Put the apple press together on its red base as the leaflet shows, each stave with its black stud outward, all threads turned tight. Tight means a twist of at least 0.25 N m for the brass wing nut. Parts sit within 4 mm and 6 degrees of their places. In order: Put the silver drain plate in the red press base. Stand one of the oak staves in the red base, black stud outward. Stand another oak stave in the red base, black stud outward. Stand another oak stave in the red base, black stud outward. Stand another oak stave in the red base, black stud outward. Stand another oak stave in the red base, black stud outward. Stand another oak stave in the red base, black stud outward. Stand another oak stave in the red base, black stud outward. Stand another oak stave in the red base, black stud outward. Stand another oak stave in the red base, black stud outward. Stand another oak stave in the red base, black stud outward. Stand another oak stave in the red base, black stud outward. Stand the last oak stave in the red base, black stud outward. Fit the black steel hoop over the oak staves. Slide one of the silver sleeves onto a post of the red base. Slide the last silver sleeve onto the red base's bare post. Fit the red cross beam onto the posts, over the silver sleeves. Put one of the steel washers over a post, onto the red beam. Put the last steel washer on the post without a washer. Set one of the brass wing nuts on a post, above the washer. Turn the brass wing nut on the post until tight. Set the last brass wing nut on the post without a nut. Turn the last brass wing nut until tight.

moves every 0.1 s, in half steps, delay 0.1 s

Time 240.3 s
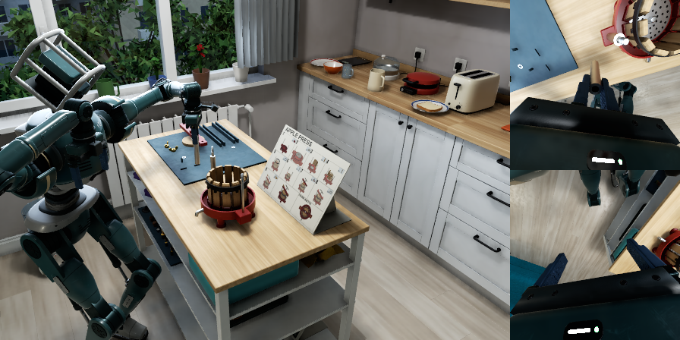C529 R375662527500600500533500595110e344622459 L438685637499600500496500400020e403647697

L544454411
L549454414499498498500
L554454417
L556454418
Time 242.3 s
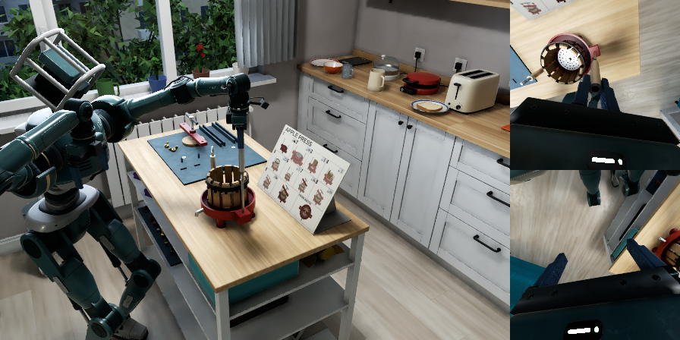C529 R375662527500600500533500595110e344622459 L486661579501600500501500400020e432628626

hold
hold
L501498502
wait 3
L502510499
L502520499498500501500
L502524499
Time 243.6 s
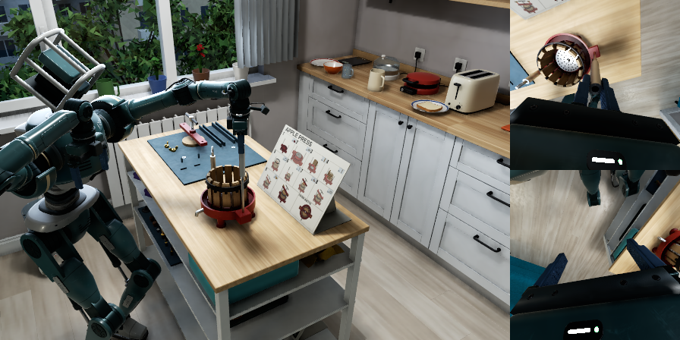C529 R374662527500600500533500595110e344622459 L486667579501600499501499400020e433630629

hold
hold
hold
L499514498
L499532498
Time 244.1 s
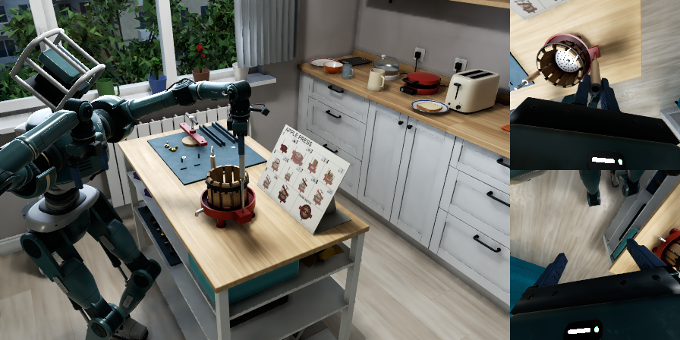C529 R374662527500600500533500595110e344622459 L486667579501600499501499400020e433631629

L500550500
L501562502
L500568500
L500568500
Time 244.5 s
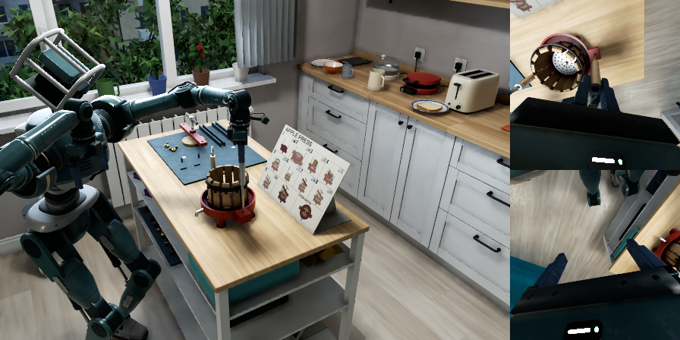C529 R374662527500600500533500595110e344622459 L486679579501600499501499400020e435637633

L498568501
L498568501
L500568500
L500566500
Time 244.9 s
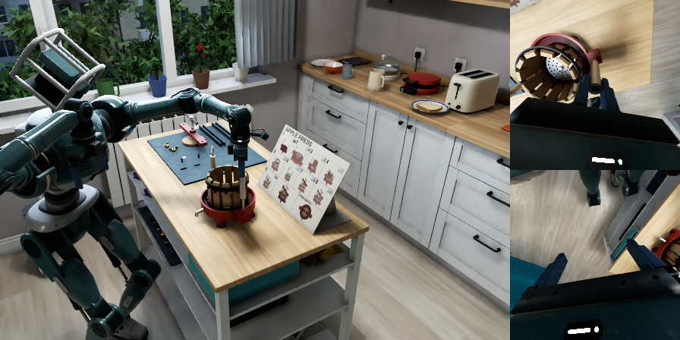C529 R375662527500600500533500595110e344622459 L486693579501600499501499400020e436643635

L500554500
L500540500
L500526500
L500518500
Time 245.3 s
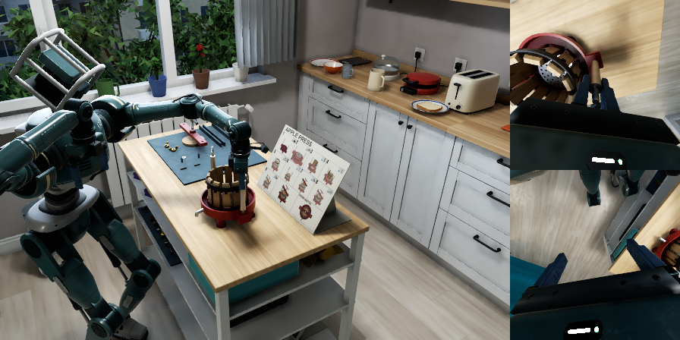C529 R375662527500600500533500595110e344622459 L486704579501600499501499400020e437648636

hold
L500502500
hold
hold
L500500500500500500512
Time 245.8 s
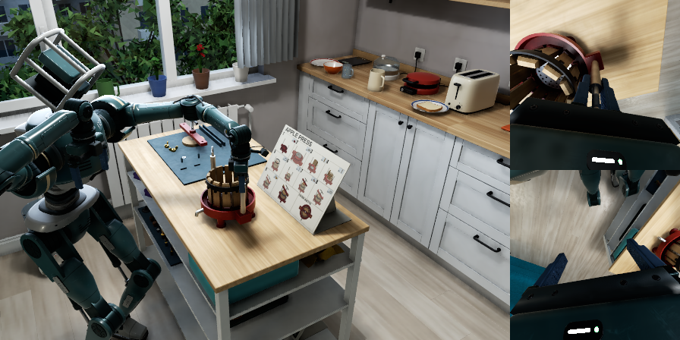C529 R375662527500600500533500595110e344622459 L486706579501600499501499400020e437648636

hold
hold
hold
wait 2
L500480500
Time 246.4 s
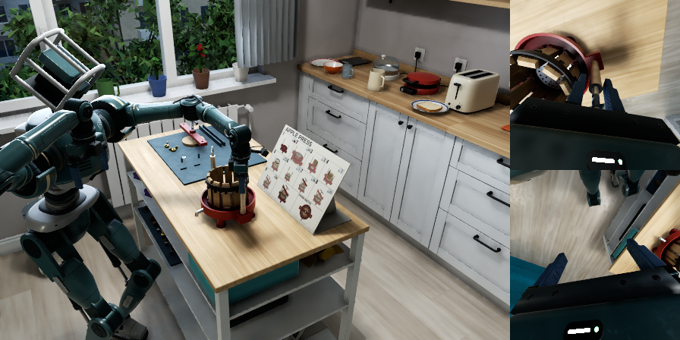C529 R374662527500600500533500595110e344622459 L486706579501600499501499400032e437648636

L500456500
L500424500
L499404502
L495400512
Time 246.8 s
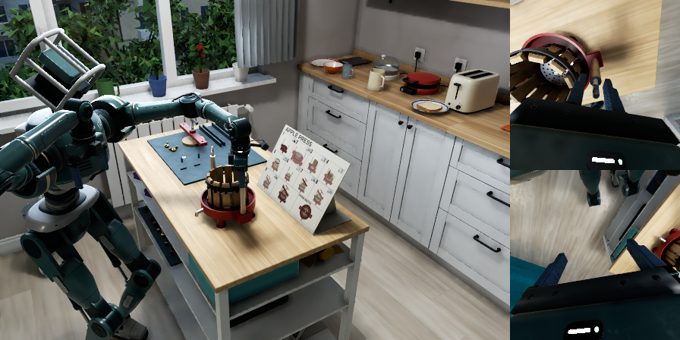C529 R375662527500600500533500595110e344622459 L486694579501600499501499400032e436642635

L489416528500502500500e488452522
L478446562500508500500e487468564
L465476591500512500500
L459498607500516500500
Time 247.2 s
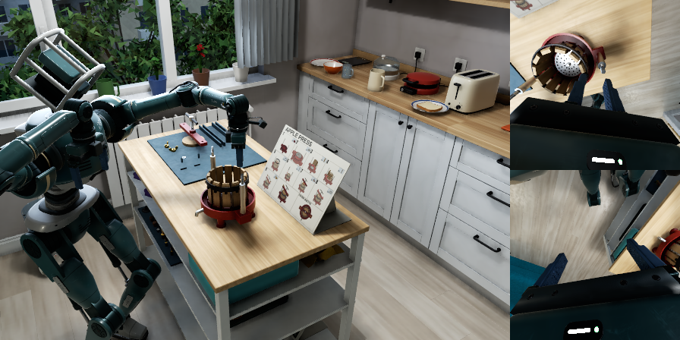C529 R374663527500600500533500595110e344622459 L483679588501600499497499400032e433635648

L457510607501518502503
L457514607501518502500
L457514607501518502500
L457514607500518500500
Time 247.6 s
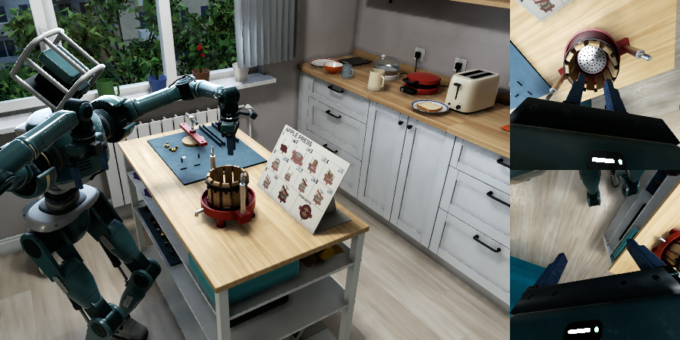C529 R375663527500600500533500595110e344622459 L474681610501600499485499401035e425639671

L457514607500518500500
L457514607502516501500
L457514607502516501500
L459512605501518502500
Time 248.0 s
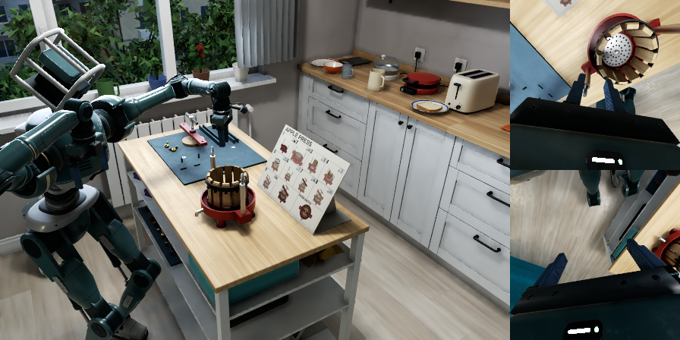C529 R374662527500600500533500595110e344622459 L464684633501600499472499404035e412645689

L459512605501518502500
L459512607500518500500
L459514607502516499503
L459514605502516501500
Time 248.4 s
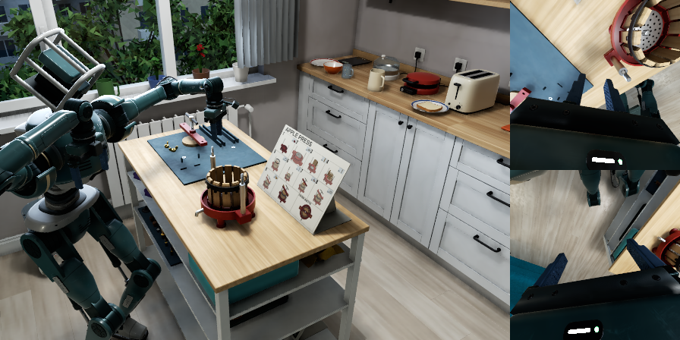C529 R375663527500600500533500595110e344622459 L455686656501600498460499408035e395653701

L459512605502518501500
L459512605501518502500
L459512607500516500500e429536520
L459514607500516500500
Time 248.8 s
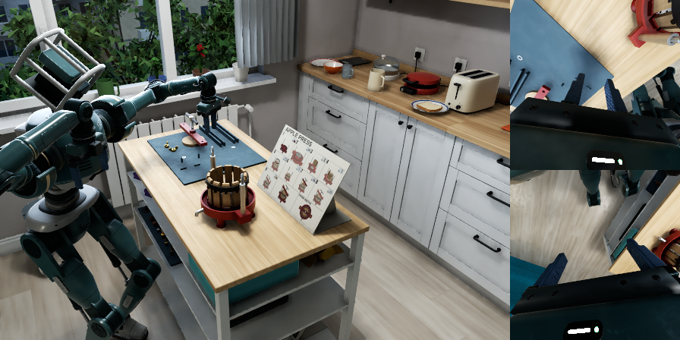C529 R374662527500600500533500595110e344622459 L446689678500600499449499414038e379660708

L459514605500518500500e433518513
L459514605502518501500e432498511
L459514605502518501500e434484508
L459514605501518502500e441472506
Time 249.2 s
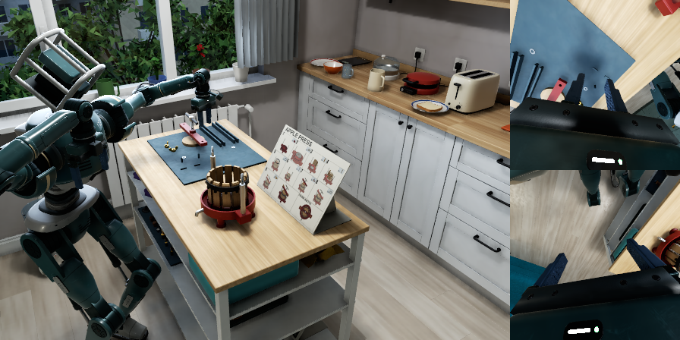C529 R374662527500600500533500595110e344622459 L437692701500600499438499421038e365661710

Re500500500 L459514605500518500503e447462502
L459514607502518499500e454458498
L461512604502518499500
L461512606500518500500
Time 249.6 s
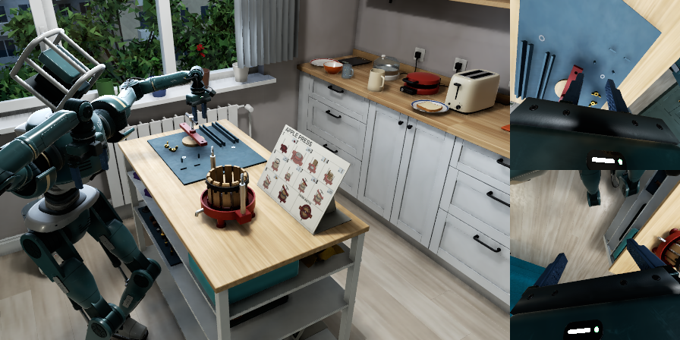C529 R374663527500600500533500595110e344622459 L428695724500600499428499430041e355653710

L459514607500518500500
L459514607502518499500
L459514605502518499500
L461514604502518501500e523504502
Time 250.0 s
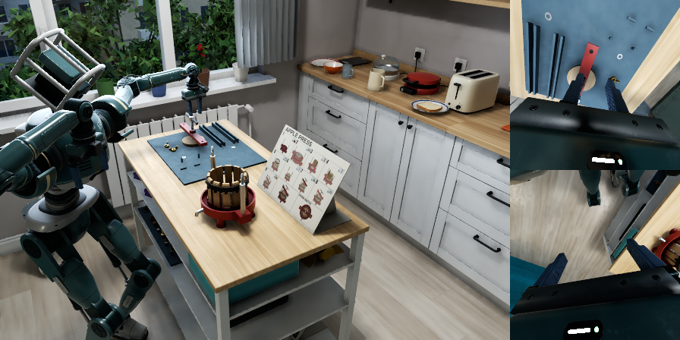C529 R374662527500600500533500595110e344622459 L419698746500600499420499440041e355652710

L463518598501516502500
L473532574500512500500
L484544546
L496542522
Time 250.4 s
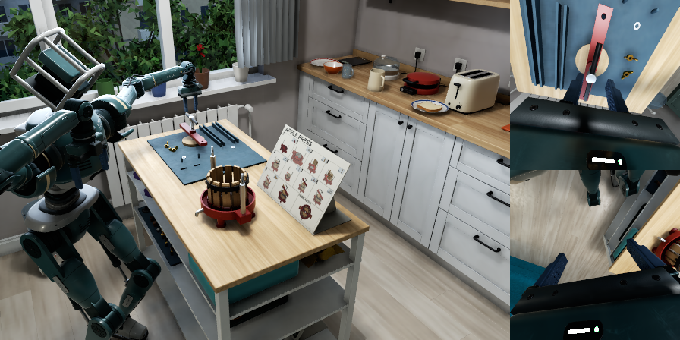C529 R375662527500600500533500595110e344622459 L411703764500600498414499448041e361654710

L500532506
L500516500
hold
L502500499
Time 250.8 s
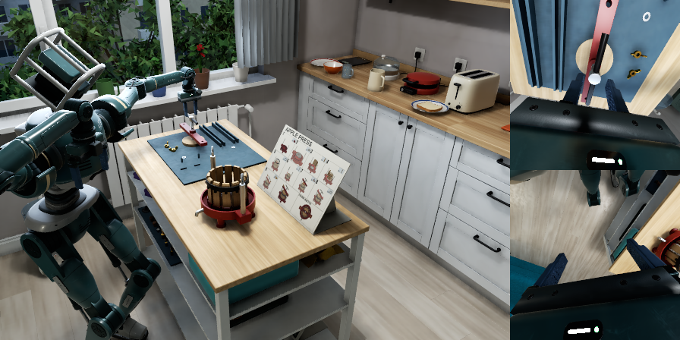C529 R374662527500600500533500594110e344622459 L411708766500600499414499448041e362655710

hold
hold
hold
L500518500
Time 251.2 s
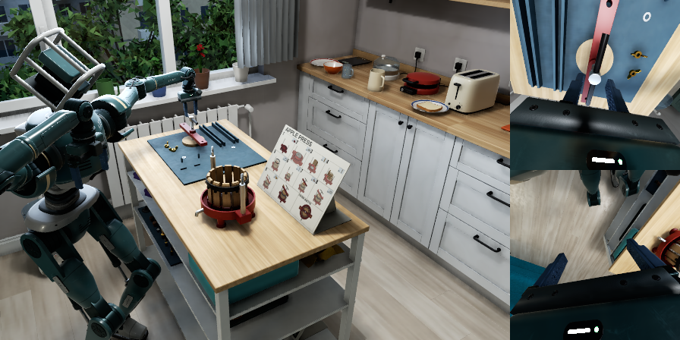C529 R374662527500600500533500595110e344622459 L411708766500600499414499448041e362655710

L499534502502502499500
L499540502
L500534500500500500500
L500520500e501514498
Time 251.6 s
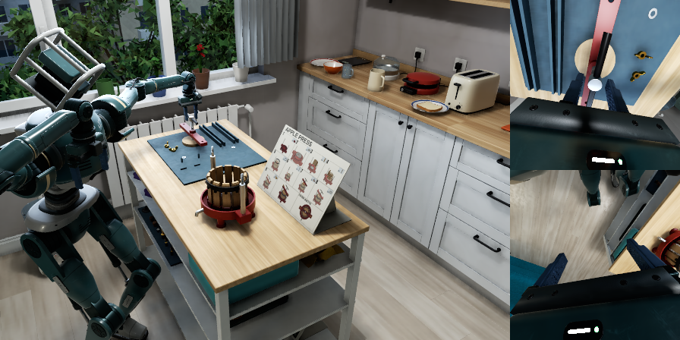C529 R374662527500600500533500595110e344622459 L411716766500600500414500449041e362656710

L500508500
hold
L500500500500500500460
hold
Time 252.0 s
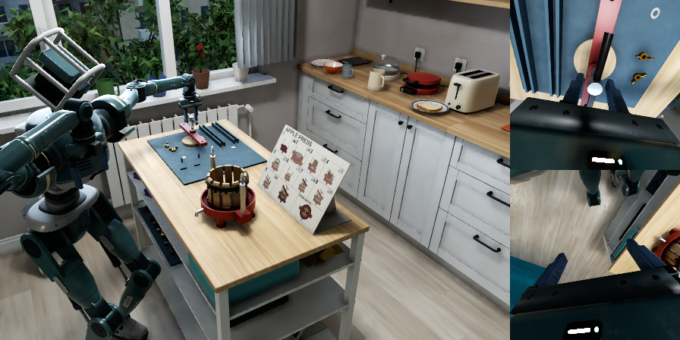C529 R374662527500600500533500595110e344622459 L411717766500600500414500449035e362658710

hold
hold
hold
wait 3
L501480498
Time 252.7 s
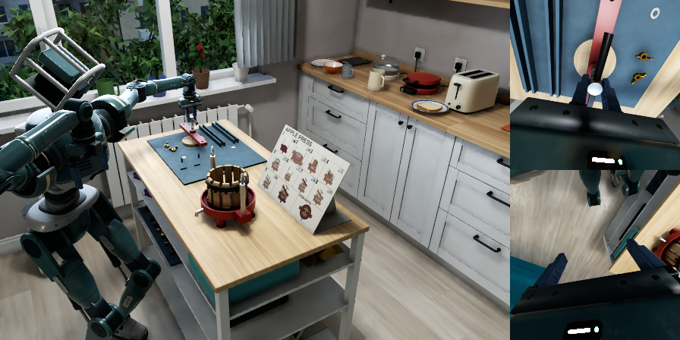C529 R374662527500600500533500595110e344622459 L411717766500600499414500449024e362658710

L504458493
L515430473
L528406451
L541410430
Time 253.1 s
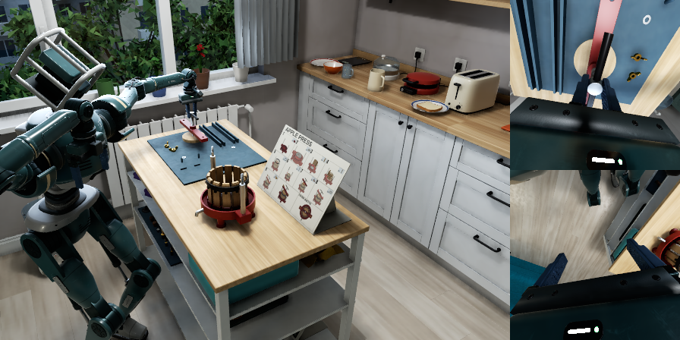C529 R375662527500600500533500595110e344622459 L414705761499600500414499449024e360654710

L548428418
L552444411e502496499
L555448408e515500500
L557450405e523494500
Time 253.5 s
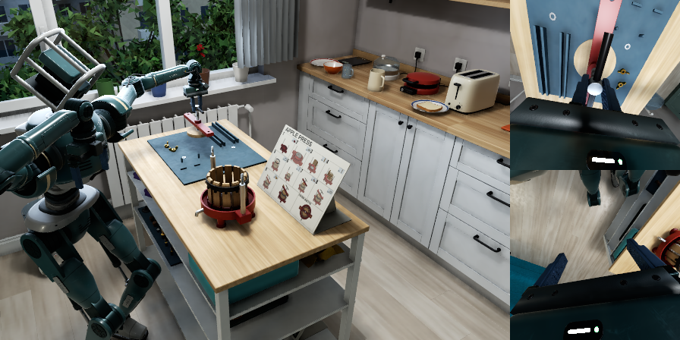C529 R375662527500600500533500595110e344622459 L425693743499600500414499449024e360652710

L555452406e524474497
L552454404e528472496
L550454405e532478495
L552452402e538474494
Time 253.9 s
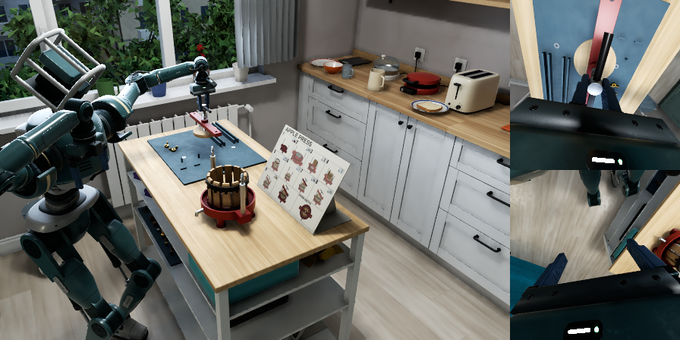C529 R375662527500600500533500595110e344622459 L437684723500600500414500449024e366647709

L545454402e545474491
L545452400e551482490
L540454406e553494489
L531462427e543498490
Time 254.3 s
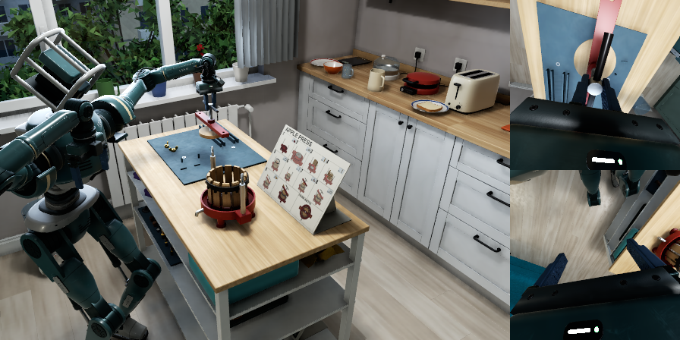C529 R375662527500600500533500595110e344622459 L447675703499600500414499449024e376644707

L521472448e535504492
L514474461e531514493
L513474463e537524492
L513476463e537520490
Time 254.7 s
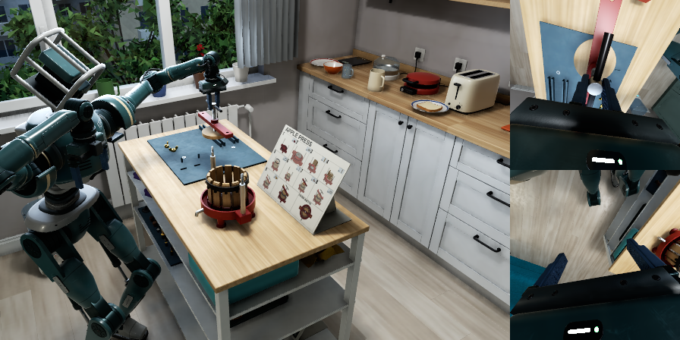C529 R375663527500600500533500595110e344622459 L451671693499600500414499449024e384647706

L513478463e522492490
L511478464e508466492
L510474460500500500500e501444489
L511470459e498430486
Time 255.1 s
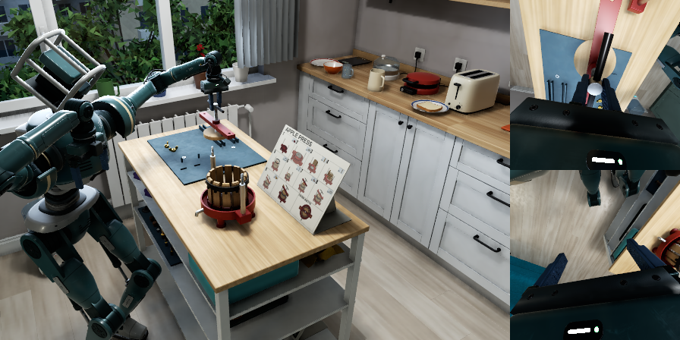C529 R375662527500600500533500595110e344622459 L454668685499600500414499449024e387642704

L511476459e499432482
L515470450e505428474
L521458426e518418460
L525450404e529414446
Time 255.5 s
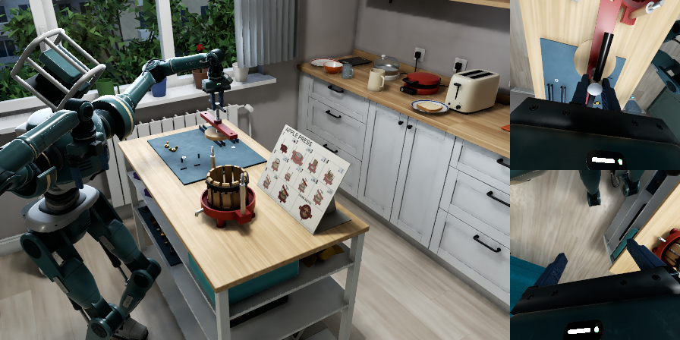C529 R375662527500600500533500595110e344622459 L458663674499600500414499449024e389627698

L527448395e535420438
L525450395e534430435
L521450398
L517452406500500500500
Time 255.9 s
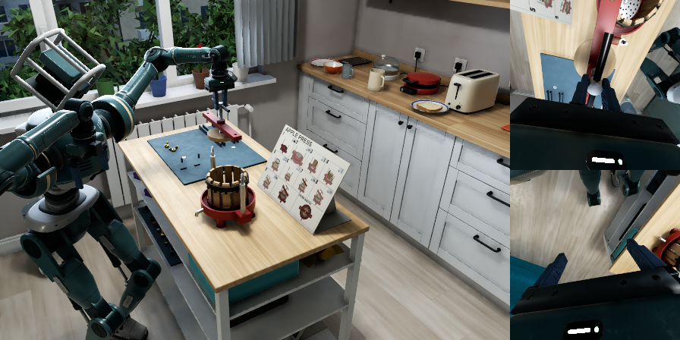C529 R375663527500600500533500595110e344622459 L463655651499600500414499449024e397612685

L513458420
L513462426e526476451
L512462418
L514466403
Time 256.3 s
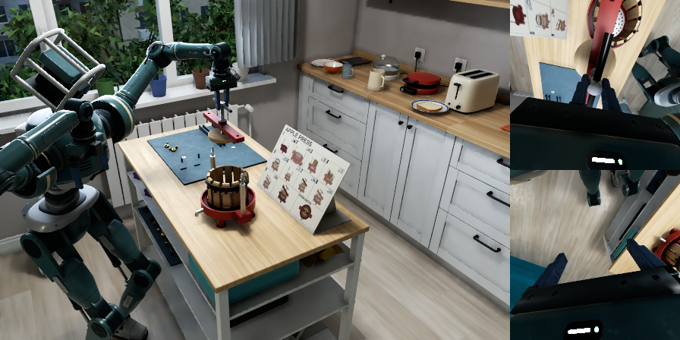C529 R375662527500600500533500595110e344622459 L466648634498600500414499449024e403605672

L515476392e539488431
L514498394e549510445
L513534407e549526459
L510560433e541532476
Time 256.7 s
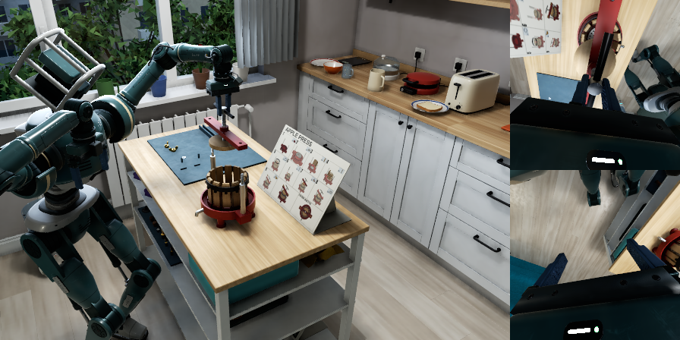C529 R375663527500600500533500595110e344622459 L469649611499600500414499449024e413606660

L504572462
L500564485
L498544501
L499520502
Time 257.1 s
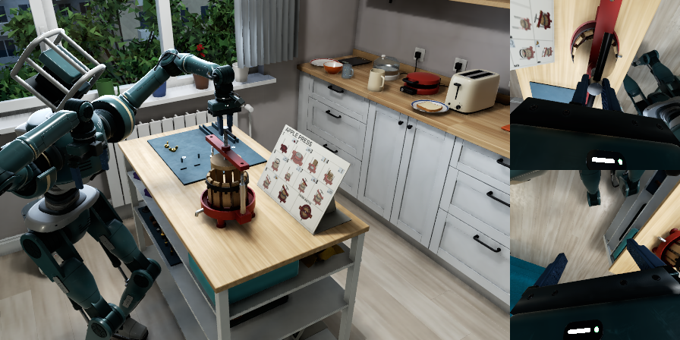C529 R375663527500600500533500595110e344622459 L470664606499600500414499450024e417611659

L499502502
L498494501
hold
hold
hold
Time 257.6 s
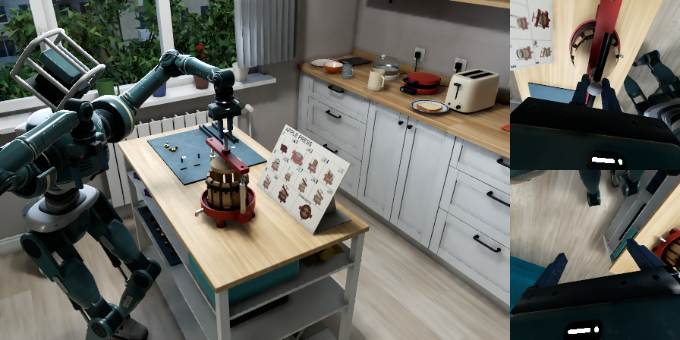C529 R375663527500600500533500595110e344622459 L470665606499600500414499449024e417611659

hold
L498492499
L496492499
hold
L498492501
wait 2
L499500496499500498500
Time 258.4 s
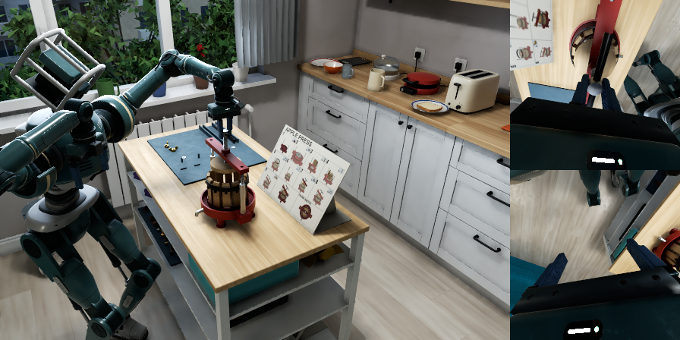C529 R375663527500600500533500595110e344622459 L470665606499600500414499449024e417611660

L498506492
L498512494499502498500
L499512498
L498510501
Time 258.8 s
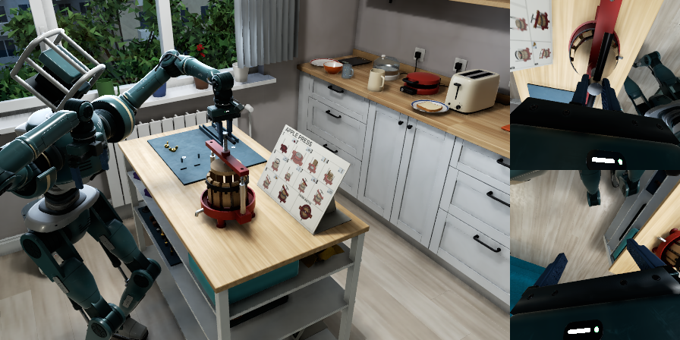C529 R375663527500600500533500595110e344622459 L470668605501600499413500450024e417612660

L498506499
L499500498
hold
hold
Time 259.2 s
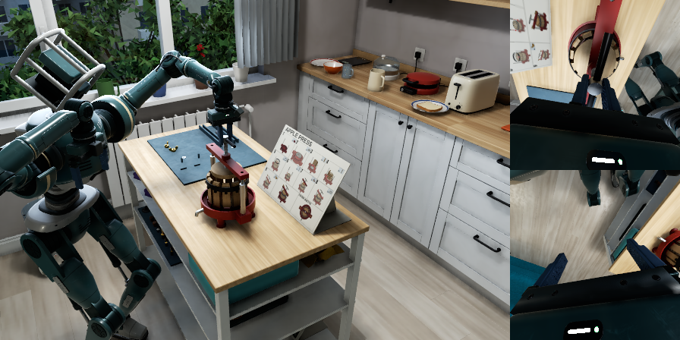C529 R375663527500600500533500595110e344622459 L470671605500600499413500450024e418612660

hold
L498502501
L498514501
L498522501
L498520499
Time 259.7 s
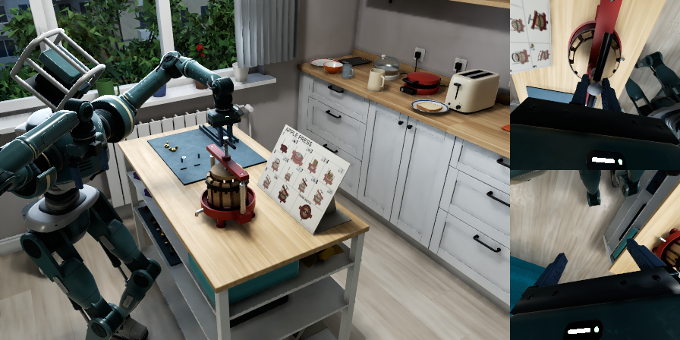C529 R375663527500600500533500595110e344622459 L470674605500600499413500450024e418613660

L498514499
L498508501
hold
hold
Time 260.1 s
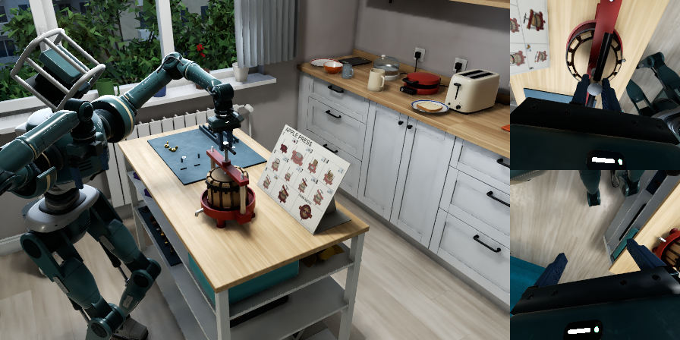C529 R375663527500600500533500595110e344622459 L470678605500600499413500450024e419614661

hold
L498498499500500500512
hold
L498500501
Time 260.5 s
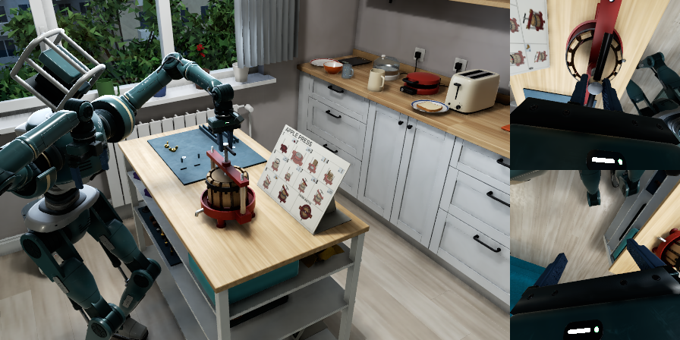C529 R374662527500600500533500595110e344622459 L470677605501600499413500450036e419614661

hold
hold
hold
hold
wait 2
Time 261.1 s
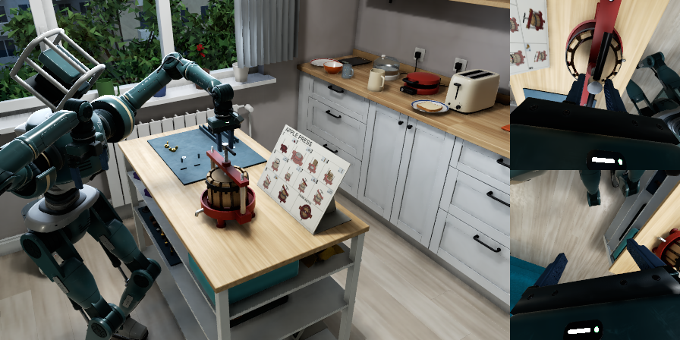C529 R374663527500600500533500595110e344622459 L470678605500600499413500450036e419614661

L502502499
hold
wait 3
L501492504498498501500
L501480512496496501500
